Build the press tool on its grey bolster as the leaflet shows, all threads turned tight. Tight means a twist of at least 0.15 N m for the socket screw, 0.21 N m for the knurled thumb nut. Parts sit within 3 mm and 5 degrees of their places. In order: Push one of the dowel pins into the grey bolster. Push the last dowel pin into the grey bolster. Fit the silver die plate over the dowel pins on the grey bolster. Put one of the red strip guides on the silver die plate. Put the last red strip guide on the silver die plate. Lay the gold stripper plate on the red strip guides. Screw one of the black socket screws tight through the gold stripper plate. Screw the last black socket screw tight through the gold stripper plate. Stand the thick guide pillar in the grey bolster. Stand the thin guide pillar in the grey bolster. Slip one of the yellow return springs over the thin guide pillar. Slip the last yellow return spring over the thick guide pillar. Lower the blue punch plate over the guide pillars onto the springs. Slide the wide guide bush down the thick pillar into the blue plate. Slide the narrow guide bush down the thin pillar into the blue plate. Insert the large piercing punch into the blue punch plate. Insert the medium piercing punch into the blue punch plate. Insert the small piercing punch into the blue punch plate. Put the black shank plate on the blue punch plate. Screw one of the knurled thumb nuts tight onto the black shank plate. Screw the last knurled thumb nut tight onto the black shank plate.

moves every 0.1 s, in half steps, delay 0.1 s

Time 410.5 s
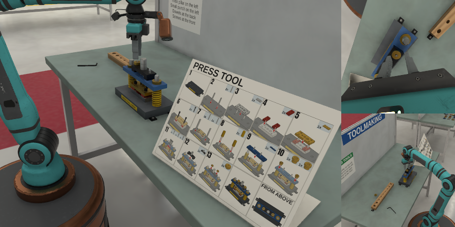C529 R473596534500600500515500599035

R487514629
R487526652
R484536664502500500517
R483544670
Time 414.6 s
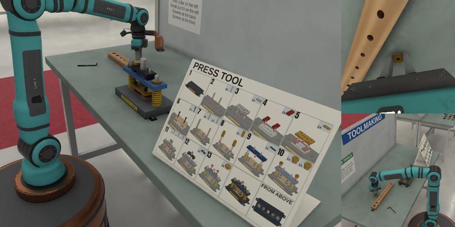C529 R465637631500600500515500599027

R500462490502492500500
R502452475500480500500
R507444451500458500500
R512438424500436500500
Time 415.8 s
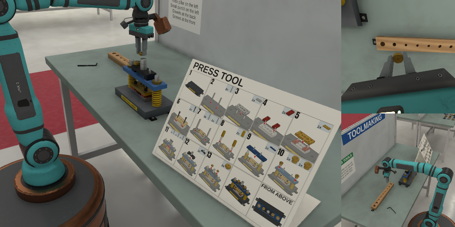C529 R473611590500600501419499559027

R526432339497390499500
R527434340497392499500
R525438341498392500500
R527442341498392500500
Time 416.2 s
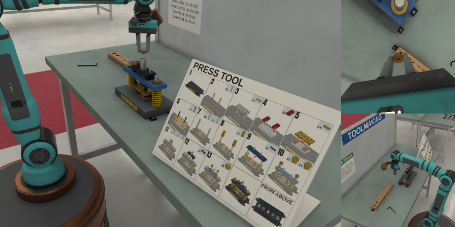C529 R477601565500600501400500503027

R527444342498390500500
R527452341498390499500
R526460343498392499500
R523472353497394501500
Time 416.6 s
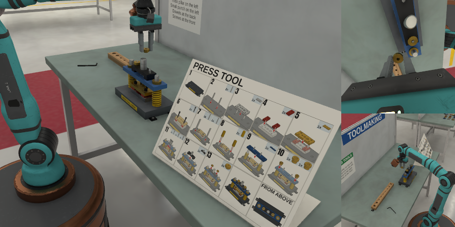C529 R482592540500600501416501445027

R522484367496398499500
R518504394497414500500
R513524419497434499500
R508538450497460499500
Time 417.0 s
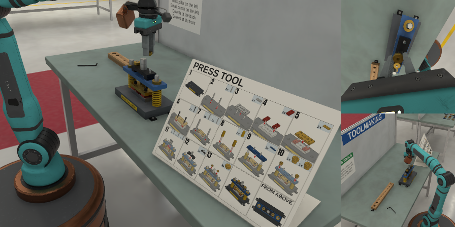C529 R485589518500600501459501409027

R503546473497478499500
R499536490
hold
hold
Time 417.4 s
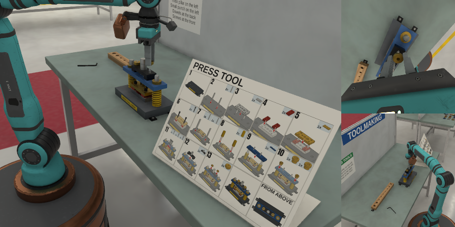C529 R487596512500600500476500403027

hold
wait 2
R498498500
R498500500
R498504500
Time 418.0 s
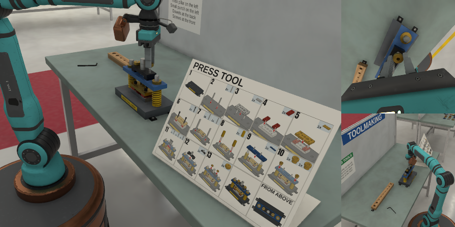C529 R487597512500600500476500403027

R498508500
R498508500
R498510499
R498510499
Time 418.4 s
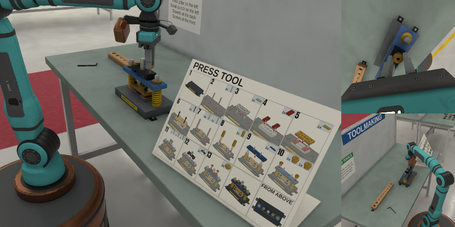C529 R487598512500600500476500403027

R498512499
R498514499
R498514499
hold
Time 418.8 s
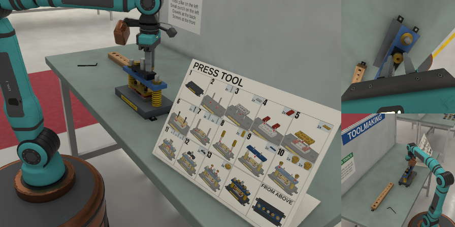C529 R487601512500600500476500403027

hold
hold
R498500499500546500500
R498498499500594500500
R498498499500632500500
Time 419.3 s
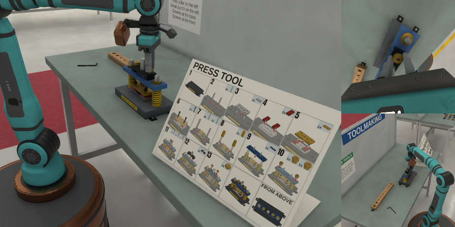C529 R487601512500600500472500404027

R497498499500640500500
R496498498500618500500
R497498497500588500500
R497498498500566500500
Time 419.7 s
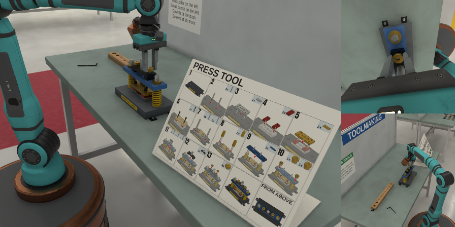C529 R487601512500600500416500446027

R498498499500554500500
R498498499500550500500
R498498499500550500500
R498498500500572500500
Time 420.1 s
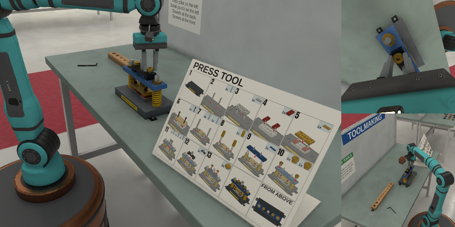C529 R487601512500600500403500477027

R498498500500600500500
R498498498500626500500
R498498498500638500500
R498498499499642498500
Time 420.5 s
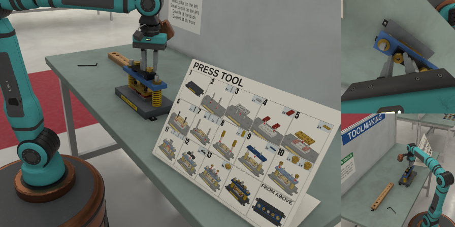C529 R487601512499600500403500526027

R497498499500644500500
R499498498500628500500
R498498499500600500500
R498498499500574500500
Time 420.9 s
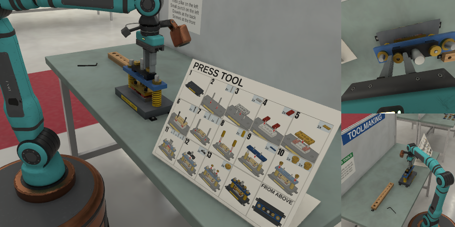C529 R486601512500600500449500586027

R498498499501558498500
R498498499501552498500
R498498498500550500500
R498498498500560500500
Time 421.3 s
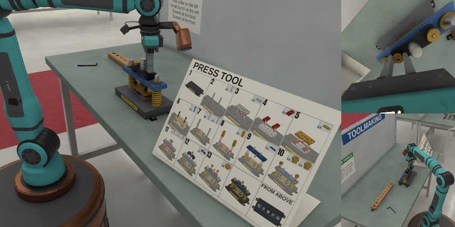C529 R486601512500600500485500599027

R498498498500586500500
R498498498500614500500
R500498498500632500500
R499498498500634500500
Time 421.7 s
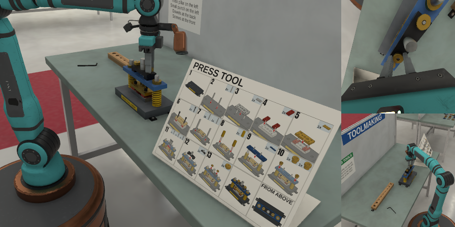C529 R486601512500600500528500596027

R499498498500610500500
R499498498499584498500
R499498499499562499500
R498498499498554499500
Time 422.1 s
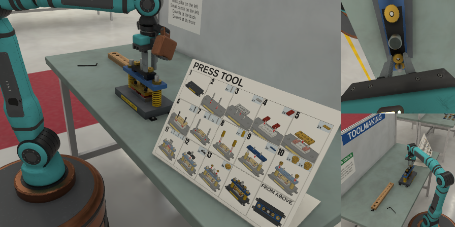C529 R486601512500600500580500560027

R499498497500550500500
R499498497500552500500
R499498497500574500500
R499498497498604499500
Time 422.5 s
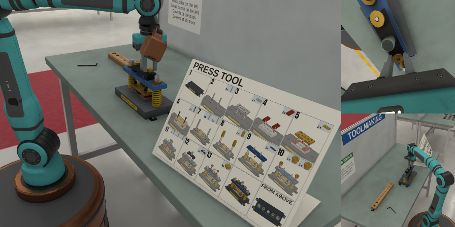C529 R487601512500600500594500534027

R499498498498626500500
R498498498500638500500
R498498498500642500500
R499498496500644500500
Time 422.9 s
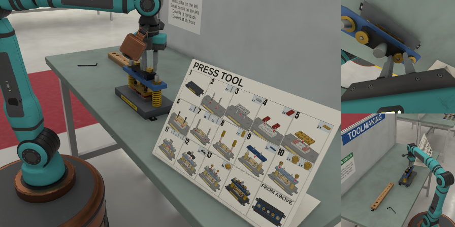C529 R487601512500600500596500473027

R498498496500626500500
R498498497500598500500
R497498497500572500500
R497498498500558500500
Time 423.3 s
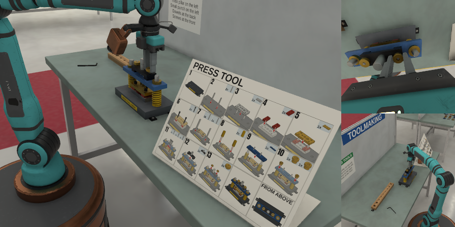C529 R487601512500600500555500417027

R496498498500552500500
R499498497500548500500
R499498497500542500500
hold
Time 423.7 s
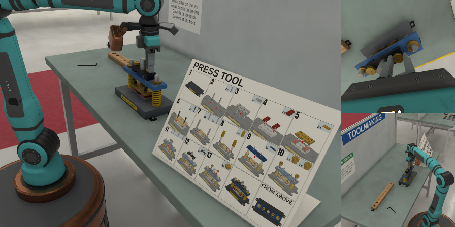C529 R487601512500600500527500404027

hold
hold
hold
R498498498500500500500
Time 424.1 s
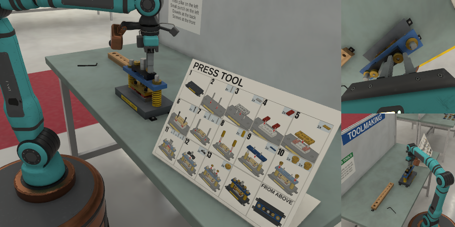C529 R487601512500600500515500401027

hold
R498498500
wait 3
R498498498500498500510
R496498497500490500508
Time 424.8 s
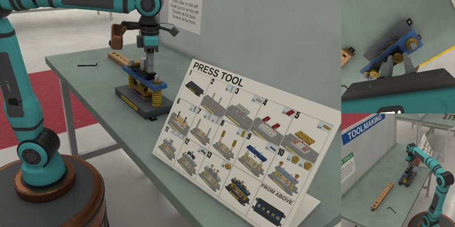C529 R487601512500600500515500401029

R496498497500454500500
R496498499500412500500
R496498499500378500500
R498498499500362500500
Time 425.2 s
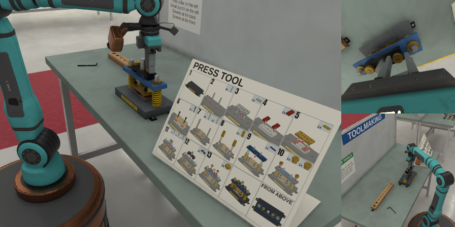C529 R487602512500600500542500409035

R498498499500356500500
R497496500500356500500
R497496500500356500500
R496496500500356500500
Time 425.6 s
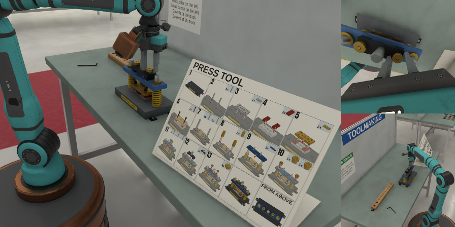C529 R487602512500600500594500466035

R498498499500356498500
R496498500500354498500
R496498499500354498500
R498498499500354500500
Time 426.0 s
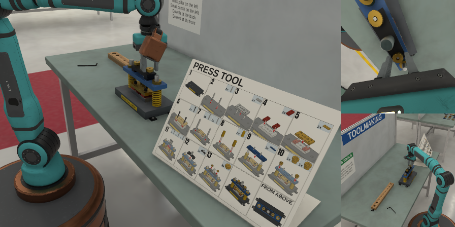C529 R487601512500600500590500544035

R498498499500356500500
R497498500500356500500
R497498499502356499500
R496496500502356499500
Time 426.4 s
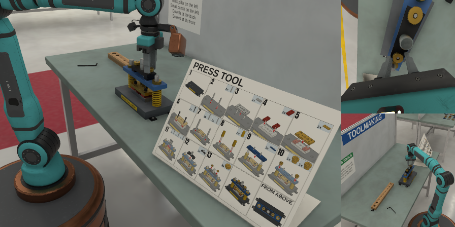C529 R487602512500600500530500595035

R498498498502356500500
R498498500500356498500
R498498500500354498500
R496496498500354500500
